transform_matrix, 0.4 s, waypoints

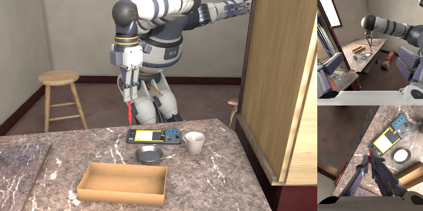R 340 -462 130, 0 0 -100, 100 -3 0, 5. L 348 88 327, -5 -100 -7, -99 6 -15, 120. Camera 972 -960 461, -65 64 -42, 70 71 1
right matrix: 0.033 0.999 0.005 0.340 0.999 -0.033 0.001 -0.462 0.001 0.005 -1.000 0.130; gripper: 0.005
left matrix: -0.159 -0.986 -0.051 0.348 -0.061 0.062 -0.996 0.088 0.985 -0.155 -0.070 0.327; gripper: 0.120

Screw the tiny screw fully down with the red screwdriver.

right matrix: 0.643 0.766 0.002 0.340 0.766 -0.643 0.005 -0.461 0.005 -0.001 -1.000 0.128; gripper: 0.007
left matrix: -0.159 -0.986 -0.052 0.348 -0.061 0.062 -0.996 0.088 0.985 -0.155 -0.070 0.327
